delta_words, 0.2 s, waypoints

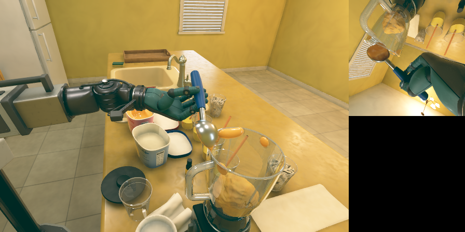R 63 196 395, 76 -60 -25, 64 76 11, 17, tips 15 30 122, 21 62 123, 3 61 123, -13 58 119, -27 56 107. Camera 1480, 2 54 84, 100 -3 0

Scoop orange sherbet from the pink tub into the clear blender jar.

R right 9 up 4 near 2 tipaway 2 tipleft 9 close 15t503533484i499480493m501492497r501493498l500500500
